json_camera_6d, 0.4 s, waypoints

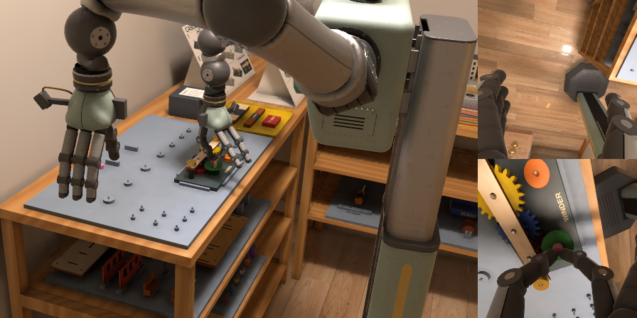R -69 -10 1689, -4 91 41, 82 26 -51, 1, tips 0 -9 144, 23 98 133, 0 10 146, -23 100 131. L -237 19 1040, -6 90 43, 21 -41 89, 126, tips 0 76 145, 23 -74 147, 0 -74 147, -23 -74 147. Base. Camera 806, 6 -90 -43
{"right": {"position": [-0.069, -0.010, 1.689], "rotation": [0.570, -0.316, 0.759, 0.821, 0.261, -0.508], "gripper": 0.001, "thumb": [0.000, -0.009, 0.144], "index": [0.023, 0.098, 0.133], "middle": [0.000, 0.010, 0.146], "ring": [-0.023, 0.100, 0.131]}, "left": {"position": [-0.237, 0.019, 1.040], "rotation": [-0.976, -0.143, 0.163, 0.209, -0.411, 0.888], "gripper": 0.126, "thumb": [0.000, 0.076, 0.145], "index": [0.023, -0.074, 0.147], "middle": [0.000, -0.074, 0.147], "ring": [-0.023, -0.074, 0.147]}, "base": [0.000, 0.000, 0.000]}

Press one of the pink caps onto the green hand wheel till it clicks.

{"right": {"position": [-0.070, 0.004, 1.696], "rotation": [0.570, -0.317, 0.758, 0.821, 0.260, -0.509], "gripper": 0.000, "thumb": [0.000, -0.006, 0.142], "index": [0.023, 0.097, 0.133], "middle": [0.000, 0.002, 0.143], "ring": [-0.023, 0.099, 0.132]}, "left": {"position": [-0.238, 0.019, 1.040], "rotation": [-0.976, -0.142, 0.164, 0.209, -0.410, 0.888], "gripper": 0.126, "thumb": [0.000, 0.076, 0.145], "index": [0.023, -0.074, 0.147], "middle": [0.000, -0.074, 0.147], "ring": [-0.023, -0.074, 0.147]}, "base": [0.000, 0.000, 0.000]}
